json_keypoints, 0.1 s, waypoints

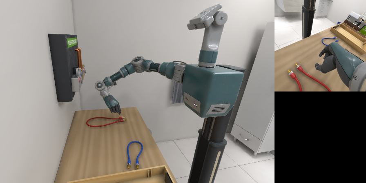R 417 -365 124, -30 -11 -95, -42 91 3, 18, tips 15 23 124, 15 69 125, 6 44 74, -10 40 66, -21 39 60. Base. Camera 537 576 635, -25 -91 -34, -97 24 6
{"arm": {"points": [452.8, -352.3, 238.2, 425.4, -382.8, 123.8, 409.2, -348.2, 124.9], "thumb": [15.0, 23.3, 124.0], "index": [15.2, 69.4, 124.9], "middle": [6.4, 43.6, 74.4], "ring": [-9.7, 40.1, 66.2], "little": [-21.5, 39.1, 59.6]}, "base": [0.0, 0.0, 0.000]}

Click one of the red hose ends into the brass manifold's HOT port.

{"arm": {"points": [452.2, -393.9, 208.5, 420.9, -420.8, 94.2, 411.7, -384.3, 94.4], "thumb": [15.2, 23.1, 124.5], "index": [15.6, 69.5, 125.3], "middle": [6.2, 43.4, 74.3], "ring": [-9.8, 40.0, 66.1], "little": [-21.3, 39.1, 59.7]}, "base": [-0.4, -0.5, 0.000]}
